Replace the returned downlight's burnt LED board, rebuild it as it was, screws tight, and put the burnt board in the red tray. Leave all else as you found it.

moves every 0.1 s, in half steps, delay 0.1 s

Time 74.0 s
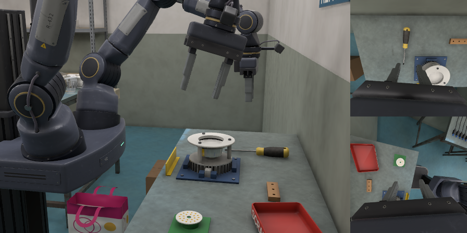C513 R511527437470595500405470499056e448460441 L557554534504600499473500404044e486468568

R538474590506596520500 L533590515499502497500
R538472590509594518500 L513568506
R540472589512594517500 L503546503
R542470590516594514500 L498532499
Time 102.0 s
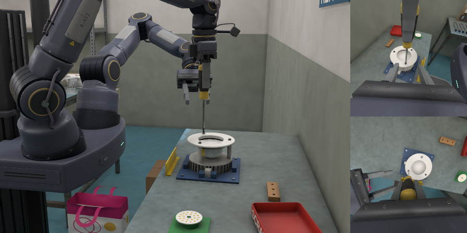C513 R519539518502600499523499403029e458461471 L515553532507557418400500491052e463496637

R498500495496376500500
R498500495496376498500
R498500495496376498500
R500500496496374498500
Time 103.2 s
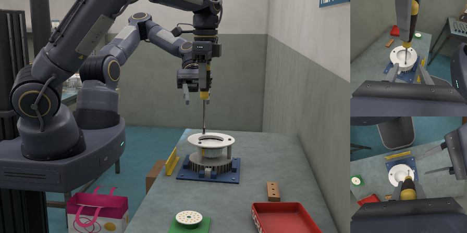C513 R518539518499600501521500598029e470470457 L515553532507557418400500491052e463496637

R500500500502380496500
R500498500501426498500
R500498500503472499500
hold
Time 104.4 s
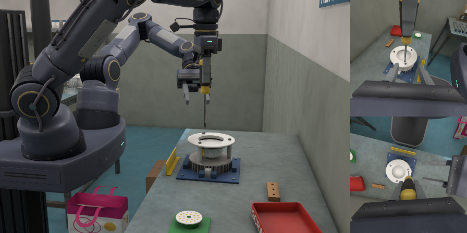C513 R519535518500600502499498600029e471471455 L515553532507557418400500491052e463496637

R498498499501626498500
R499498497501624498500
R497498497500626500500
R497500497502626501500
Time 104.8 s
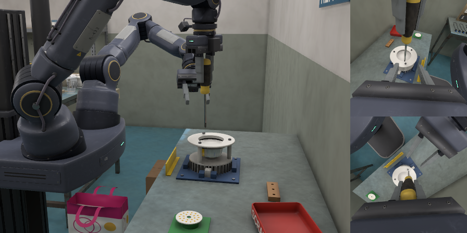C513 R519535518502600501577498564029e466466459 L515553532507557418400500491052e463496637

R498498499502624501500e487490518
R496498498500624500500
R496498498500628500500
R497498497501626498500
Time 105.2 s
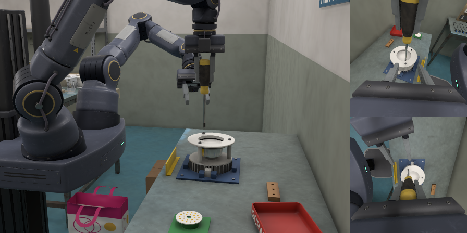C513 R519535518501600500598499479029e463464463 L515553532507557418400500491052e463497637

R499498497501624498500
R499498497502624501500
R496498498502626501500
R496498498500624500500
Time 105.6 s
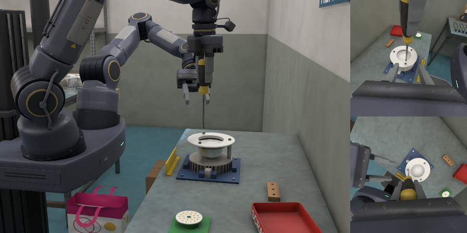C513 R519535518501600499544498410029e459461468 L515553532507557418400500491052e463497637

R496498498501626498500
R496498498501626498500
R496498498502624501500
R498498499502628501500
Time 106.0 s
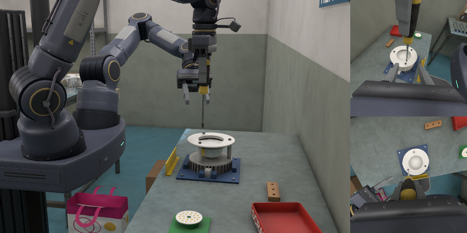C513 R519535518500600498459499409029e456460474 L515553532507557418400500491052e463497637

R498498499500626500500
R496498498501626498500
R496498498501624498500
R496500498500626500500
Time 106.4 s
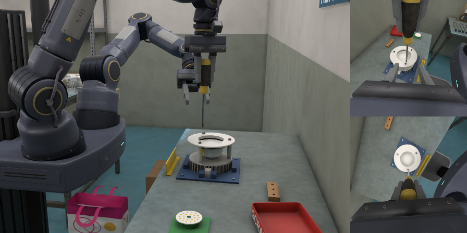C513 R519535518499600499403499476029e453459479 L515553532507557418400500491052e463497637

R498500499500624500500
R498498499501624498500
R497498497501616498500
R497498497500574500500
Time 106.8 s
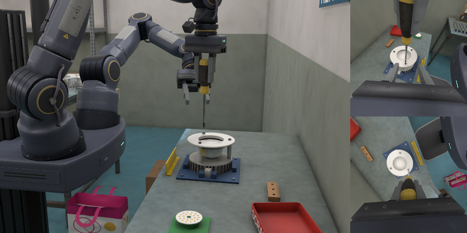C513 R519535518499600500421499562029e450458485 L515553532507557418400500491052e463497637

R498498499500530500500
hold
hold
hold
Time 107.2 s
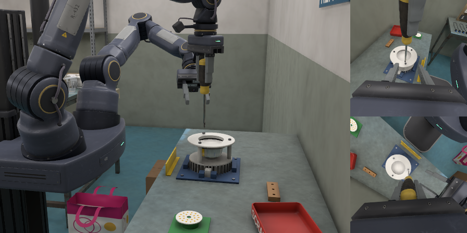C513 R519535518499600501446499584029e448458488 L515553532507557418400500491052e463497637

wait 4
R497502497499462502500
R499504497497424503500
R499506497497406501500
R499506497498404499500
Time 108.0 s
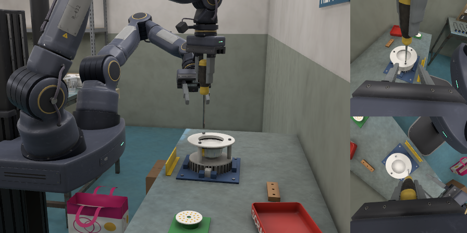C513 R519535518498600499426499567029e450459486 L515553532507557418400500491052e463497637

R497506497500404500500
R496506498500406500500
R498506499500404500500
R498506499500410500500
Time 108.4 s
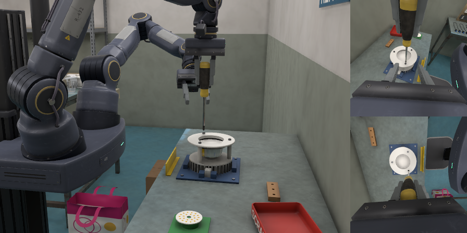C513 R519537518500600498400500497029e453459481 L515553532507557418400500491052e463497637

R499510497500442500500
R497512497500470500500
R496508498500446500500
R498506499500404500500
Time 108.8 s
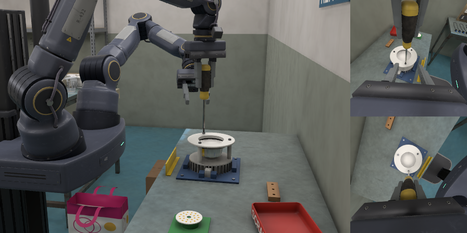C513 R519539518500600498408500462029e454459479 L515553532507557418400500491052e463496637

R499506497500382500500
R498504499500378500500
R498504499498376499500
R498504499498376499500
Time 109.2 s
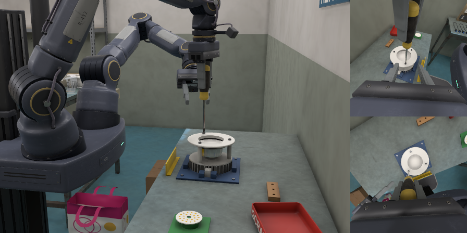C513 R519539518502600499460500408029e457460474 L515553532507557418400500491052e463497637

R499504497500376500500
R499504497500374500500
R498504499500378500500
R498504499498378499500
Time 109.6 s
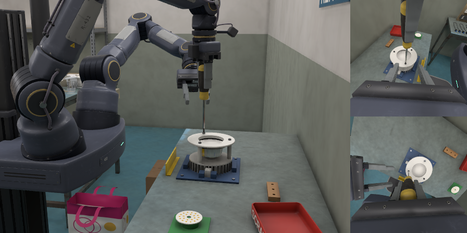C513 R519539518502600501547500412029e460462468 L515553532507557418400500491052e463497637

R498504499501376498500
R497504497501374498500
R496504498501376498500
R498504499501376498500
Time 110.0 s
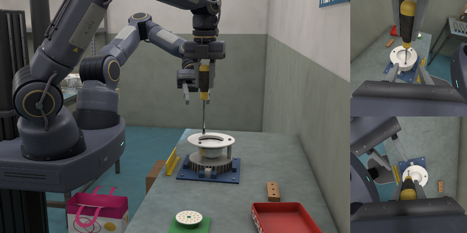C513 R519539518501600502598500480029e464464463 L515553532507557418400500491052e463497637

R498504499500374500500
R498504499500376500500
R498504499501374498500
R496504498501376498500
